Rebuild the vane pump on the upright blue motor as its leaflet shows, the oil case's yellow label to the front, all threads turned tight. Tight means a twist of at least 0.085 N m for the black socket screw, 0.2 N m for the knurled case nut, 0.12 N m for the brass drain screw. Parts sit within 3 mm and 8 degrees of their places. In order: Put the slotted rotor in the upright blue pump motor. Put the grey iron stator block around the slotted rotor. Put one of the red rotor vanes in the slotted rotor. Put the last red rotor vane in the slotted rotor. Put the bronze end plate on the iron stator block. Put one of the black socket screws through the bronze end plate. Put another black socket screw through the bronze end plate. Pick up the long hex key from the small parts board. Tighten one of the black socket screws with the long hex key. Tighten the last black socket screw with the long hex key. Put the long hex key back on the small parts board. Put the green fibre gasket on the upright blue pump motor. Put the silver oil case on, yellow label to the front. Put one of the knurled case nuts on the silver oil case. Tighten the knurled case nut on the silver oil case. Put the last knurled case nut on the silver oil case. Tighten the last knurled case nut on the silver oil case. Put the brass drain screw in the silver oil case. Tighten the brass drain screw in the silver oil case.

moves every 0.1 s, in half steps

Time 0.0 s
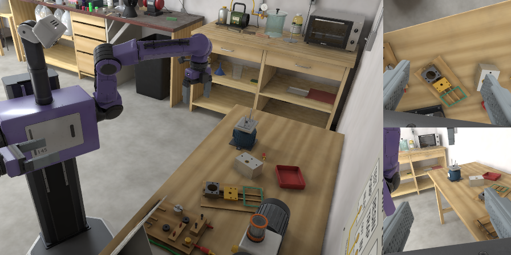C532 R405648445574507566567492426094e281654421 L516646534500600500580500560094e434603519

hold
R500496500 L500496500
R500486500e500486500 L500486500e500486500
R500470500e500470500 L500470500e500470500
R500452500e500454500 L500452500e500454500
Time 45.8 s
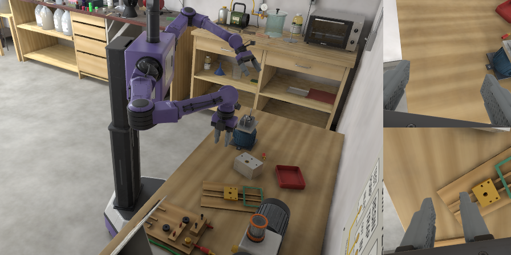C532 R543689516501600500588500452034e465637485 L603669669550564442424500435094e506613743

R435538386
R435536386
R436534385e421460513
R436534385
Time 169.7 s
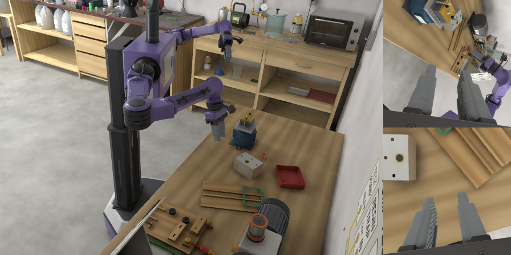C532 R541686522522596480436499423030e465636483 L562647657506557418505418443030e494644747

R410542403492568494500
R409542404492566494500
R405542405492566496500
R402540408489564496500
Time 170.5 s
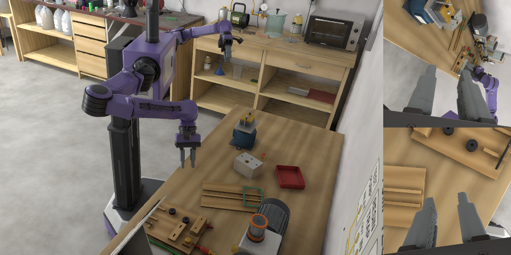C532 R508700490503591460400498490030e430628488 L562647657506557418505418443030e494644747

R394536417488562502500
R394538417488562502500
R393538420488560502500
R400536425490556501500
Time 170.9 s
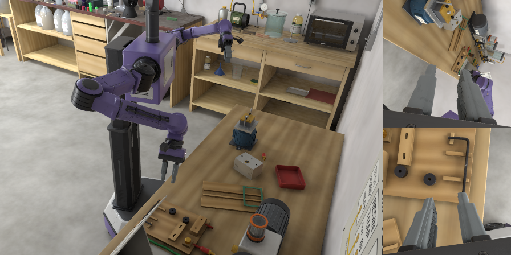C532 R489707476486589456404498527030e421626493 L562647657506557418505418443030e494644747

R412538433490552501500e479492515
R435548450493538501500
R459560469494524500500
R480560485497512500500
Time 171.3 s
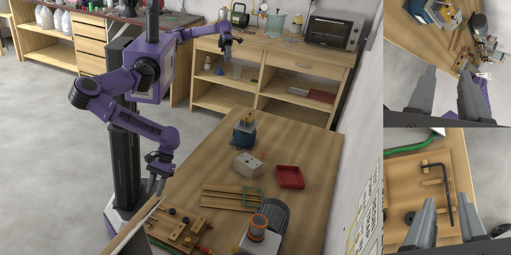C532 R479714468477587456412500547030e418625495 L562647657506557418504418443030e494644747

R493548495
R499528498
hold
hold
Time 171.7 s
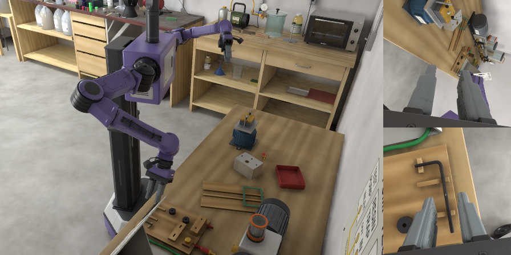C532 R478721467476587456413500549030e421627493 L562647657506557418505418443030e494644747

hold
R502510499500498500494
R502522496
R502536496
R503542497
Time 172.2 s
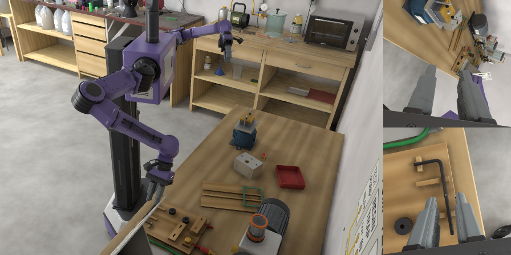C532 R478724467476587456412500548024e422628492 L562647657506557418504418443030e494644747

R502538499
R501530502
R500516500
hold
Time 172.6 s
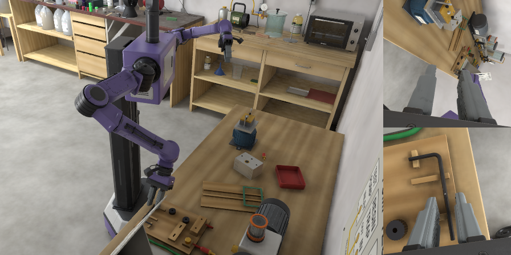C532 R478729466476586456412501548024e425630491 L562647657506557418504418443030e494644747

R500506500501500502476
hold
R500508500
hold
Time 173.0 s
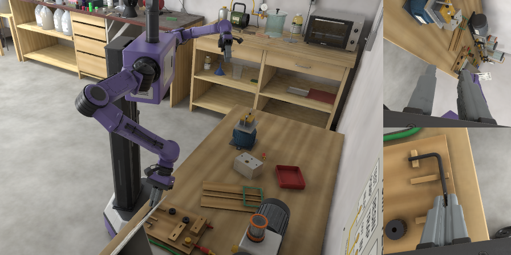C532 R478729467476586456412500548004e425630490 L562647657506557418504418443030e494644747

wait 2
R502488499
R504470499502498499500
R520452499500490500500
R539444503497480500500
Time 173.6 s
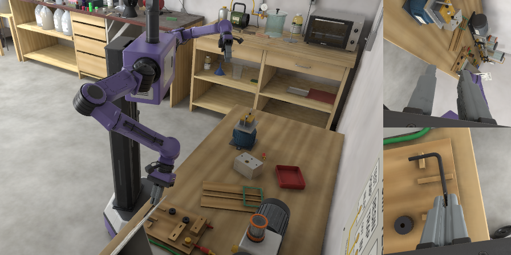C532 R479725466477587456412500547004e423629492 L562647656506557418505418443030e494644747

R571444510493464501500e519494492
R601446512491452502500e534498482
R621448513490442503500e548502476
R628448515490440501500
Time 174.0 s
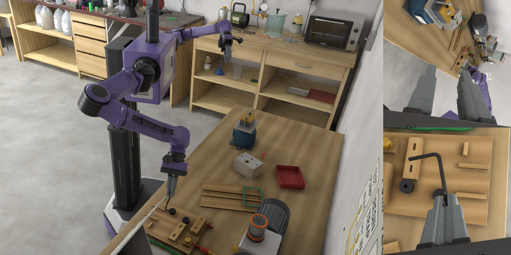C532 R497714468490584447402500518004e427629489 L562647657506557418505418443030e494644747

R629448523489438499500
R628448528490440498500
R628448534490440498500
R627450539490440498500
